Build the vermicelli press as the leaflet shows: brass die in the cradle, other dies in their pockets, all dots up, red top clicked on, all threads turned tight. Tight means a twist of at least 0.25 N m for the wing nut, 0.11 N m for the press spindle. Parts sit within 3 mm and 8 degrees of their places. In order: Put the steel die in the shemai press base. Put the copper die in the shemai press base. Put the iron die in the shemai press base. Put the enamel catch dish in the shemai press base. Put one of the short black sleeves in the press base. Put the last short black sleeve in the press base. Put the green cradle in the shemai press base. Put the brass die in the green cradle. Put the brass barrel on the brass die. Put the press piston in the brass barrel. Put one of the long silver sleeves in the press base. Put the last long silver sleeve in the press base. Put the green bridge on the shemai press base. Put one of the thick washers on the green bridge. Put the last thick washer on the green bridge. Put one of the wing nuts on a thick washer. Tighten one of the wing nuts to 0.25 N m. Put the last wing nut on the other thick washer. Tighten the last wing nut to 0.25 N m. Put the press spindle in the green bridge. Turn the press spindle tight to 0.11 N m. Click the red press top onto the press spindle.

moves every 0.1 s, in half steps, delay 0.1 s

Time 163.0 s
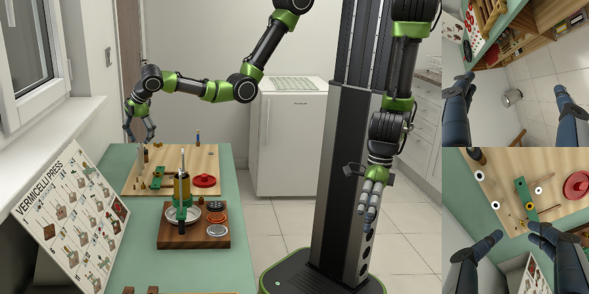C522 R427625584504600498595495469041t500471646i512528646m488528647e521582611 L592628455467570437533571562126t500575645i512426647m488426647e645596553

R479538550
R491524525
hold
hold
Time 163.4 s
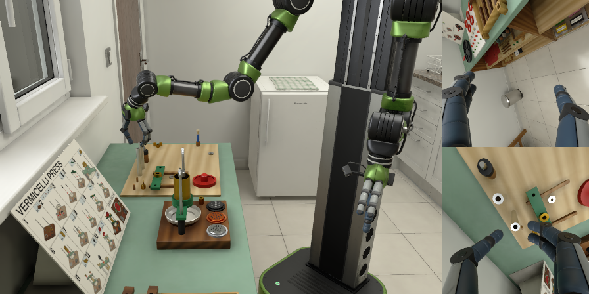C522 R422632595505600498593495463041t500471646i512528646m488528647e519582614 L592628455467570437533571562126t500575645i512426647m488426647e645596553

hold
hold
hold
R503498499
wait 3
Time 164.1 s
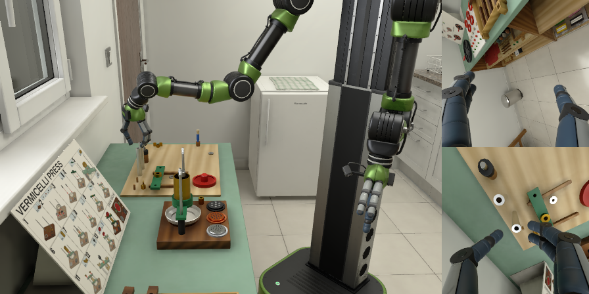C522 R422633595504600498593495463041t500471646i512528646m488528647e519582615 L592628455467570437533571562126t500575645i512426647m488426647e645596553

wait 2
R503510499t500509500i500492500m500491500
R503524499t500513500i500488500m500488500
R503534499502500501500t500513500i500488500m500488500
R503538499t500506500i500488500m500488500
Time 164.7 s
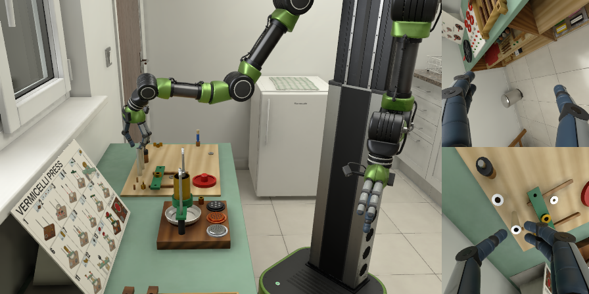C522 R423635595505600498593495463023t500480646i512520647m488520647e519582614 L592628455467570437533571562126t500575645i512426647m488426647e645596553

R504538500t500506500i500495500m500494500
R503534502i500495500m500495500
R503522502t500506498i500497499m500496499
Rt500512494i500491496m500491496
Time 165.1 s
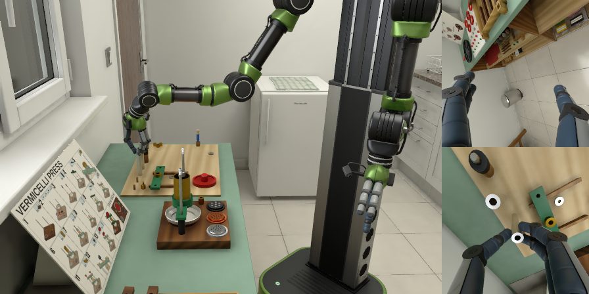C522 R423642595504600499593496463009t500486646i512513647m488512647e519582614 L592628455467570437533571562126t500575645i512426647m488426647e645596553

Rt500516492i500488495m500488494
Rt500512494i500490496m500490495
Rt500513494i500489495m500489495
Rt500515493i500487494m500487494
Rt500516492m500486494
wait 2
Ri500487494
hold
